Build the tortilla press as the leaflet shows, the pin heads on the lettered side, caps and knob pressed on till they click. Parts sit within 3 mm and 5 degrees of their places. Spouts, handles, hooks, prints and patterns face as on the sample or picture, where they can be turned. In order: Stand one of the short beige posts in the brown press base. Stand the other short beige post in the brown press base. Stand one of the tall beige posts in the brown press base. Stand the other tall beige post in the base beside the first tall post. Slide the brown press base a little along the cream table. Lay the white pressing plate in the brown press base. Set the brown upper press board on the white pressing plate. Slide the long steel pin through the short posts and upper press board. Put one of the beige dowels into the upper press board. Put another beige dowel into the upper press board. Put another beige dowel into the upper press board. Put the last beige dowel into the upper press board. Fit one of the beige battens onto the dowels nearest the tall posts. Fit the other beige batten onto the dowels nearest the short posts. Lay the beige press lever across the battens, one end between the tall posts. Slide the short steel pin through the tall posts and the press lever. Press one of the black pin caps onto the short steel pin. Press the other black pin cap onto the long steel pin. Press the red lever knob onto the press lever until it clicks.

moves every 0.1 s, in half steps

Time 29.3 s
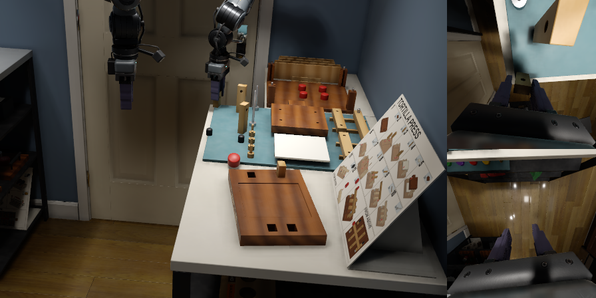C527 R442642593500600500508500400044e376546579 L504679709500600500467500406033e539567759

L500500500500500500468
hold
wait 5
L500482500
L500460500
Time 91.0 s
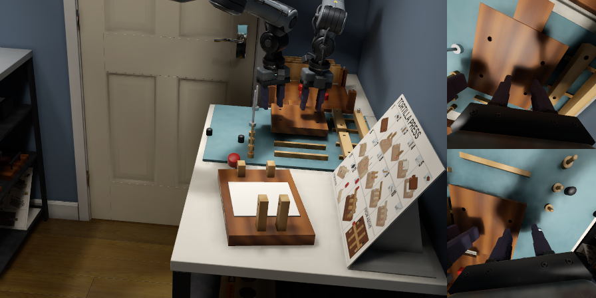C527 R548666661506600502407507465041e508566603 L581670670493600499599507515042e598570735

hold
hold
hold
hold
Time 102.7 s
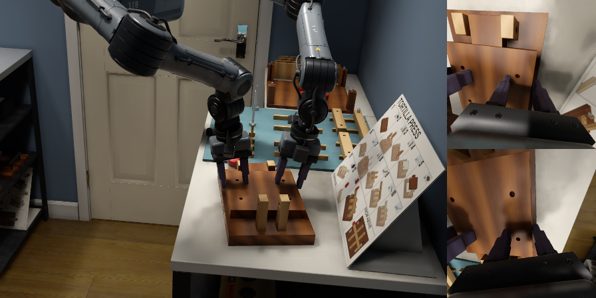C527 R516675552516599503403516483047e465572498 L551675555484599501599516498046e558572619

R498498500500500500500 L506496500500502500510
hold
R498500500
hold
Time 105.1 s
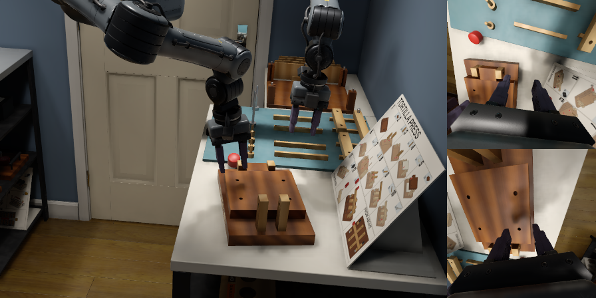C527 R514664551516599503403516482046e464566495 L562652588492600500600508498046e571555653

L525472598500500496500
L525472598502500494500
L525472596502502494500
L525474594500500494500e481478598
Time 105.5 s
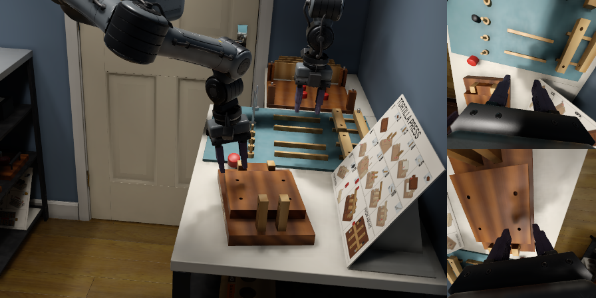C527 R515664551516599503403516482046e464566495 L566646607496600500600504497046e570551676

L523476591500500494500e474484590
Re502500502 L517482567e477490566
L509490543502500498500e485502541
L507492518e493498517
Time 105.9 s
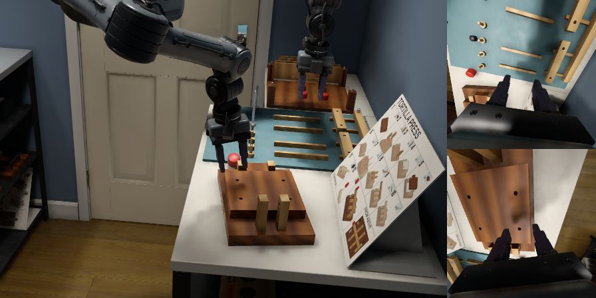C527 R515664551516599503403516482046e464566495 L571642623500600500600500497046e565549691

L500500506
hold
hold
hold
hold
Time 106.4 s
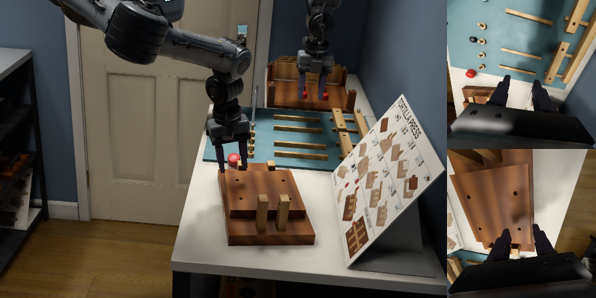C527 R515664551516599503403516482046e464566495 L570642623500600500600500497046e565549692

B498503504
B492509516
B484517532
B476525547
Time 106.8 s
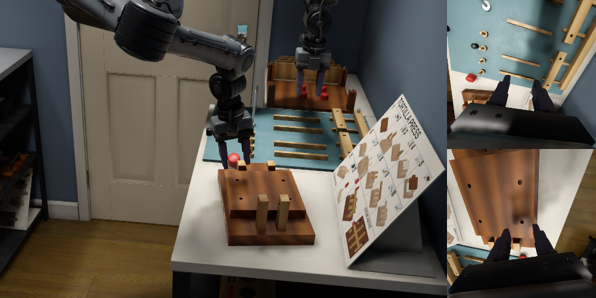C527 R516664556515599503404516479046e469566501 L570642630500600500600500501046e561549703

B470531559
L500500504 B467534565
B467535566
B468533562
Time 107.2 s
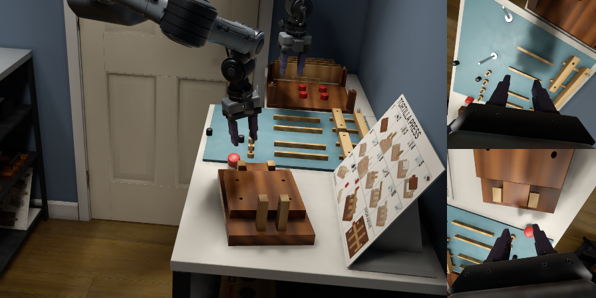C527 R523664596514599507410516459046e488566529 L560642679500600500598500521046e538549744

B473528554
B479522541
B487514526
hold
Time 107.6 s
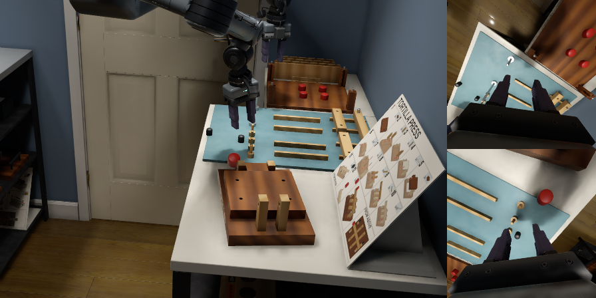C527 R523664620513599508416516448046e497566550 L550642707500600500594500533046e519549770

hold
hold
hold
hold
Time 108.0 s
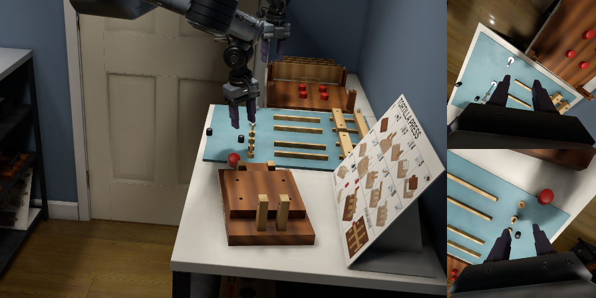C527 R523664620513599508416516448046e497566549 L549642708500600500594500534046e519549769

hold
hold
R500500504502494498500
R501502508502488494488
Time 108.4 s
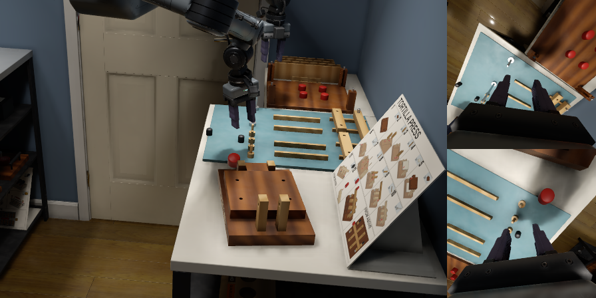C527 R523664621514599509417516447046e497566549 L549642708500600500594500534046e519549770

R499504514503482490500
R498506522505474486500
R498506526505470484500
R500504526505468482500
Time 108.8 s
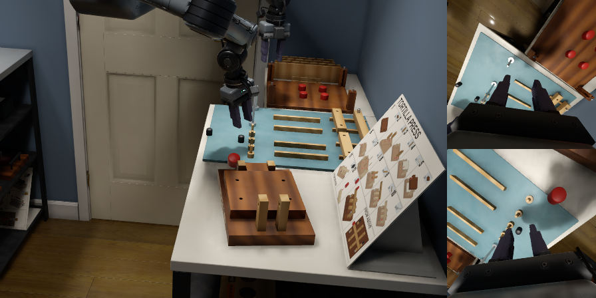C527 R523665625521597515431526433034e496568548 L549642708500600500594500534046e519549770

R500504524505468482500
R500504524505470480500
R498504526503470480500
R498506526503470480500
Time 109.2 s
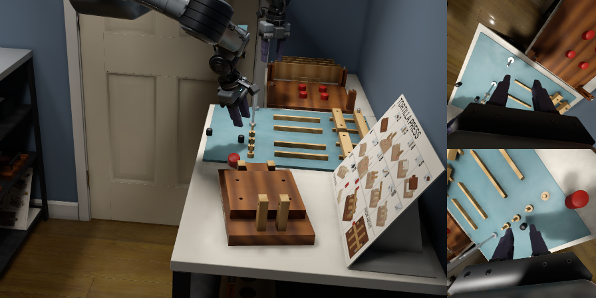C527 R523666631531592524453536419034e494570546 L549642708500600500594500534046e519549770

R500504526502470478500e496504494
R498504524500470478500
R500504524498472476500
R500504524498472476500
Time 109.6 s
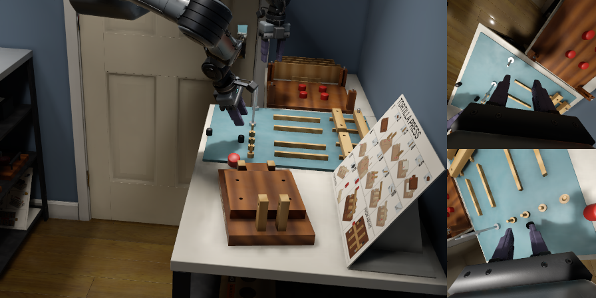C527 R523667636539587531476542412034e493571545 L549642708500600500594500534046e519549770

R498504524498472476500
R498504524498472476500
R498504526498474474500
R498504526498474474500e486532495
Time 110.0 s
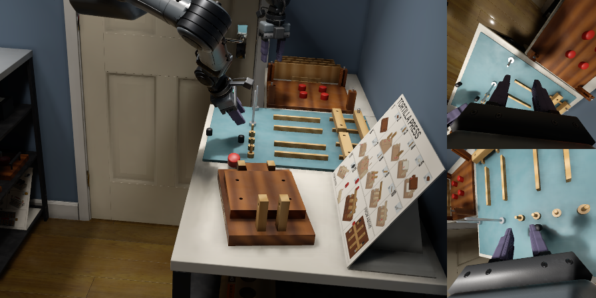C527 R523668641547579539503542409034e493574546 L549642708500600500594500534046e519549770

R498504524496474472500e473550488
R498502522494476472500e469554488
R498502524494476472500e469554492
R500504524494476470500e470554496
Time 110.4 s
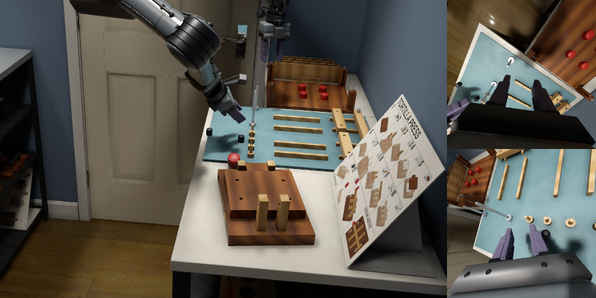C527 R522669647554571546528536411034e487585544 L549642708500600500594500534046e519549770

R498504524494478470500e470554500
R498502524494480470500e476546508
R500502524492480469500e479542512
R498502524492480469500e481540513
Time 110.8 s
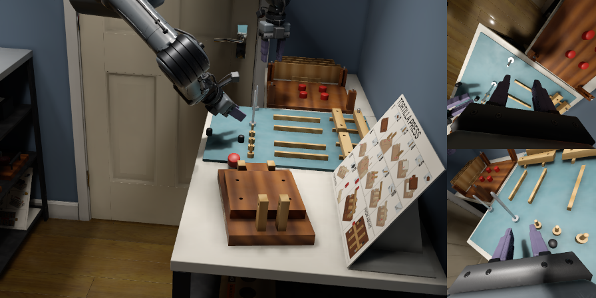C527 R522669653561559552552520417034e482595545 L549642708500600500594500534046e519549770

R498504524492482469500e477544514
R500504526492482471500e483540519
R512512533492486476500
R529520536495492484500
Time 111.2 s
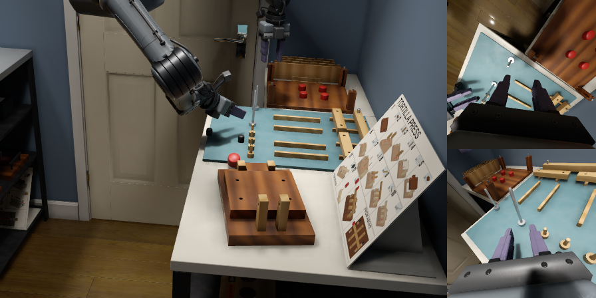C527 R522671659566549557564503423034e479603550 L549642708500600500594500534046e519549770

R530522532499496492500
R524518522
R511510511
hold
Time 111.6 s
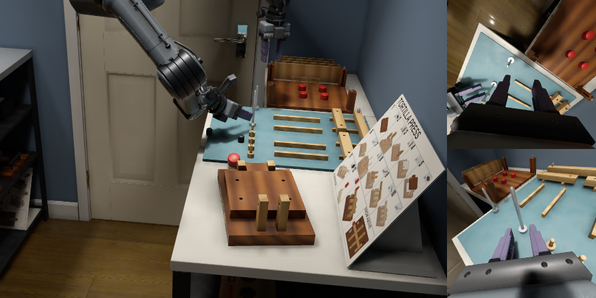C527 R528675664567547558566500425034e481606556 L549642708500600500594500534046e519549770

hold
hold
R508504505e501496512 Le502492498
R517510513
